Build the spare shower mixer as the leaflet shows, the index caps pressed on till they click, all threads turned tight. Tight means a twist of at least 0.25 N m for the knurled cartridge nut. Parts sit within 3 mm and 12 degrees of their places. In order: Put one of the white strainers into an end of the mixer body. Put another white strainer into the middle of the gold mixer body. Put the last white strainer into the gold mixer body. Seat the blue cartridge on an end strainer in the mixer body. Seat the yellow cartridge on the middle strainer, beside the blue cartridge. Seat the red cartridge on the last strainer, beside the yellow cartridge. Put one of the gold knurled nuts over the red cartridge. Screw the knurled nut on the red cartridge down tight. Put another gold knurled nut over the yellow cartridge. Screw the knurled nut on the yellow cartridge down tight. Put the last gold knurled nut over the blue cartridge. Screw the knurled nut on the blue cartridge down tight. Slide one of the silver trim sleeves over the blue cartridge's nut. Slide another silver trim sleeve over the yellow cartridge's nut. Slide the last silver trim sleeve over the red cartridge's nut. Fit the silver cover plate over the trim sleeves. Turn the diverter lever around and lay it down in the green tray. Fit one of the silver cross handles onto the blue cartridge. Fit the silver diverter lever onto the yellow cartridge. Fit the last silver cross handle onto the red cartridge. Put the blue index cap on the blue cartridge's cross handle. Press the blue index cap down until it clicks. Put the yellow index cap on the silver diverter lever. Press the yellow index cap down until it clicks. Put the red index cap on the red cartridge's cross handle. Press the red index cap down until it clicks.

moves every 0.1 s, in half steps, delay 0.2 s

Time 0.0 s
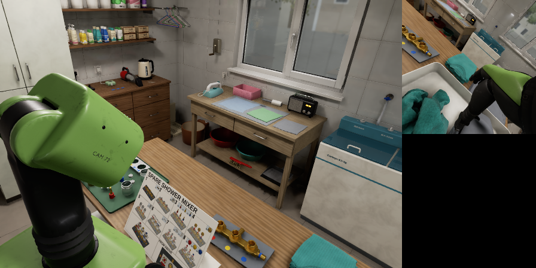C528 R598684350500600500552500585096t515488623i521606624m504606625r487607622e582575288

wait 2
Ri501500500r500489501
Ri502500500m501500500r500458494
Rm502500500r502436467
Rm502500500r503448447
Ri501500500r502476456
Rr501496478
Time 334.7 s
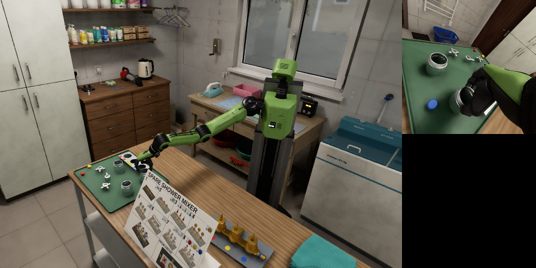C528 R428719552500600500401500516043t515517624i524575625m506575625r490540562e507682598

R500410500500494500500
R504402498500490500500
R512402492500488500500t502521496r500501498
R532422478500486500500
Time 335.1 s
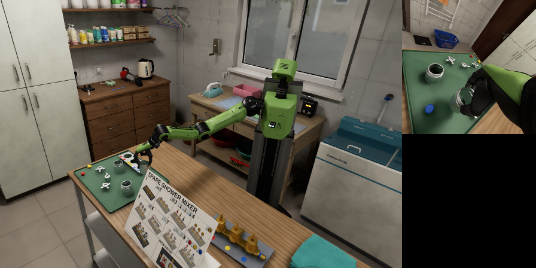C528 R428703552500600500401500513043t515517624i524574625m507574625r490541558e505676597

R557454459500486500500
R575484445500486500500r499501499
R581496441500484498500
R579500443500482498500
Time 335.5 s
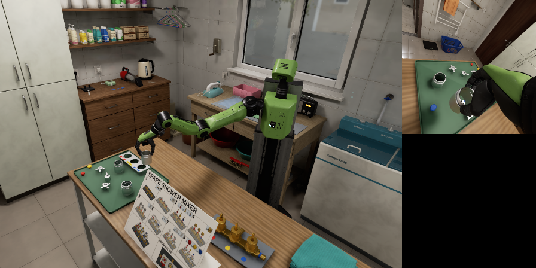C528 R434687547499600500400499504043t515517624i524574625m507574625r490542556e505673594

R573500447500480500500
R561500455500482500500
R548500465500484498500
R530498476500488498500
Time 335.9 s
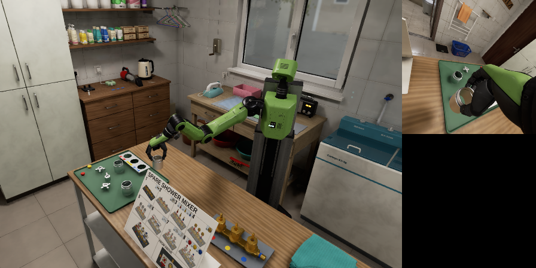C528 R451687535499600500400499490043t515517624i524574625m507574625r489543556e510680589

R514498488
hold
hold
hold
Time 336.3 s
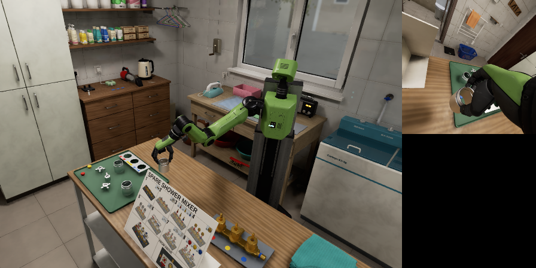C528 R458687530500600500402500482043t515517624i524574625m507574625r489543556e513682587

R500500500 B500500502
B501500511
B503500524
R502500496 B504500538
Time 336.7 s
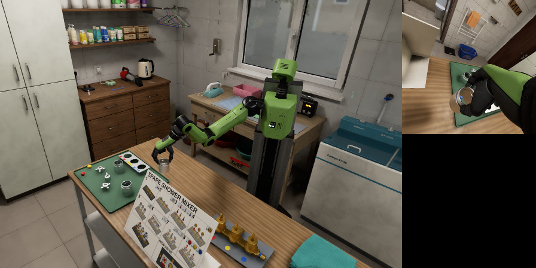C528 R459687529500600500402500482043t515517624i524574625m507574625r489543556e513682586

B505500548
B506500558
R502498500 B506500566
B507501571
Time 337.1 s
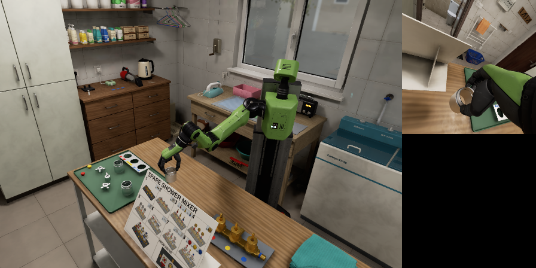C528 R472687508500600500405500470043t515517624i524574625m507574625r489543556e518681573

B508501575
B508501576
R502500500 B507501576
B507501573
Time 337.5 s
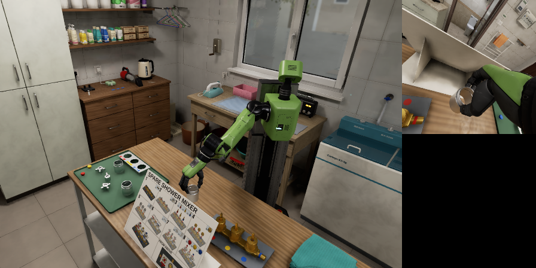C528 R502687474500600500413500450043t515517624i524574625m507574625r489543556e531681549

B507501569
B506501562
Rt503521496i498489498 B505500553
R498498502 B504500542
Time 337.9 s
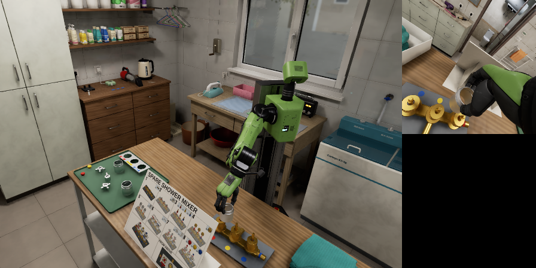C528 R538687448500600500426500432043t515517624i524574625m507574625r489543556e551682527

B503500530
B502500519
R498498500
hold
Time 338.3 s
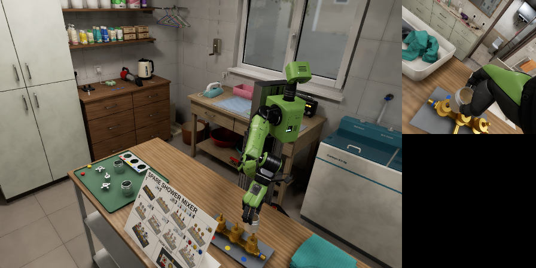C528 R559687438500600500434500424043t516517624i524574625m506574625r489543556e565682517

R498498502
hold
hold
R506510494500496500500
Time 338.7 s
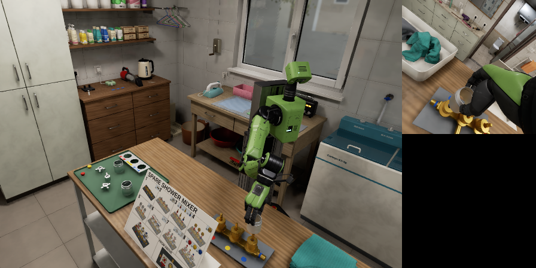C528 R559687438500600500435500424043t516517624i524574625m506574625r489543556e566682516

R510522490500494502500
R508536494t500521496
R504546498500498502500
R502546500498500502500
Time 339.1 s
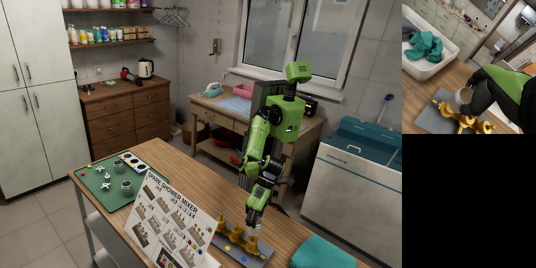C528 R560690436499600500437500422043t516517624i524574625m506574625r489543556e567682516

R502538500498500502500
R502524500
R500512500
R500506500
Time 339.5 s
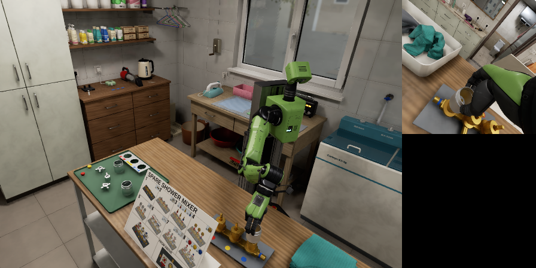C528 R561699436498600499437498422043t515517624i524574625m506574625r489543556e566688519

hold
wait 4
R502498502
hold
R502500500
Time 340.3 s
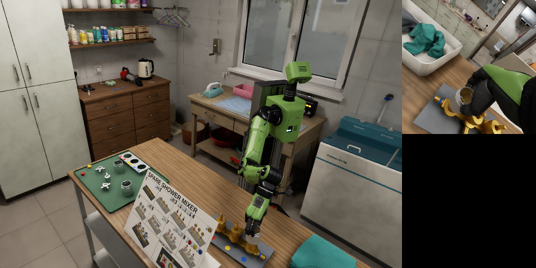C528 R561700436498600499437498422043t515517624i524574625m506574625r489543556e566689520

hold
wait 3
R498500502
R498504502
R500510500
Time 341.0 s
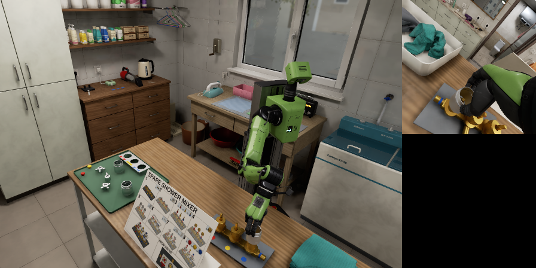C528 R561700436498600499437498422043t515517624i524574625m506574625r489543556e566689520

R500510500500500500500
R500510500
R500510502
R500510502
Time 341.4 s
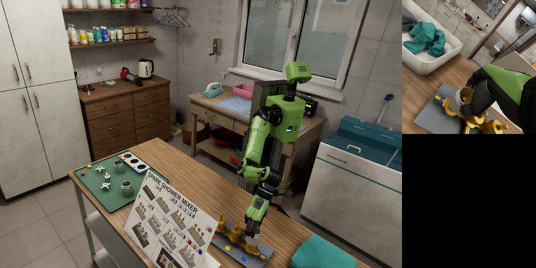C528 R561702436497600499437498422043t515517624i524574625m506574625r489543556e566689520

R500510500
R500512500
R502512500
R502510500
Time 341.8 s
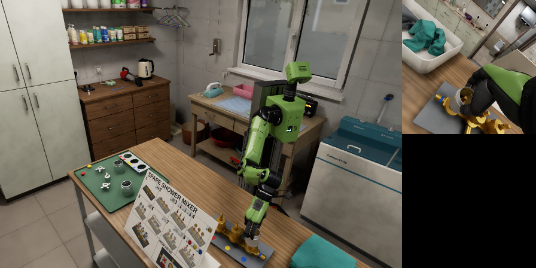C528 R561705436497600499437498423043t515517624i524574625m506574625r489543556e566690521

R500510500
R500510502
R500510502
R500510500
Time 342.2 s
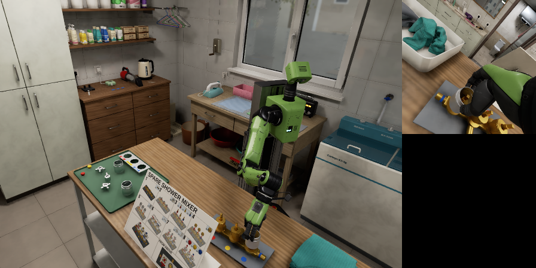C528 R561707436497600499437498423043t515517624i524574625m506574625r489543556e566692522

R500510500
R500510500
R500510500
R500510500
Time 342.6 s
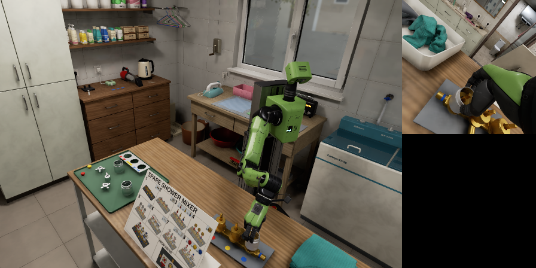C528 R561709436497600499437498423043t515517624i524574625m506574625r489543556e566693522

R500510502
R500510502
hold
hold
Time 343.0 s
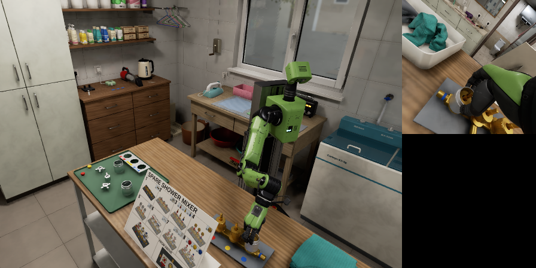C528 R561712436497600500437498423043t515517624i524574625m506574625r489543556e566694523

hold
Rt500511498i499495499m500495499
R500500500t501500500i500499500m500499500
Rt500498500i500502500m500501500
Rt500497500i500503500m500503500
Rt500497500i500504500m500504500
R500496500t500493500i500508500m500509500r500499502
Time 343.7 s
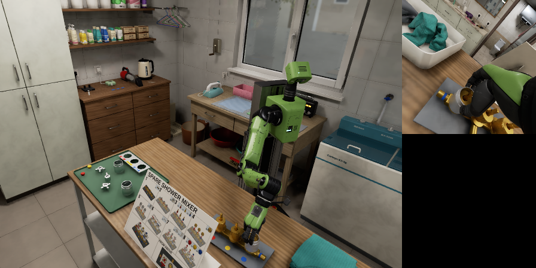C528 R561712436497600500437498423046t515515624i524575625m506575625r489543556e566694523

R500484500t500494500i500508500m500508500r500499505
R500470500500502500500t500498500i500503500m500504500r500499506
R500454500500502498500t500498500i500503500m500503500r501499505
R500440500r501499505
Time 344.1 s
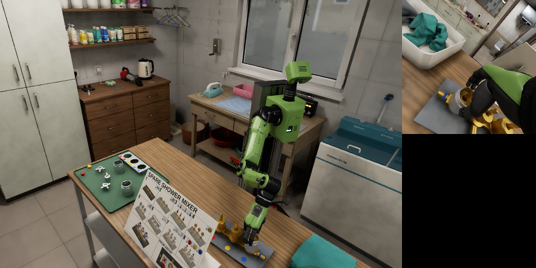C528 R561711436497600499437498423059t515509624i524583625m506583625r489542558e566693523

R498424500502500498500r500499504
R492414498502500498500
R470428484r500500502
R446452471500502498500
